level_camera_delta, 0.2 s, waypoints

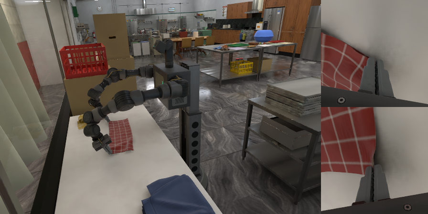R -496 780 1559, 44 90 0, -86 42 -31, 2. L -377 779 1098, 32 92 23, -87 38 -31, 2. Base. Camera 1604, -2 40 92, 100 5 0

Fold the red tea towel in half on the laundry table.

R499500500500500501512 L494500498500500501512
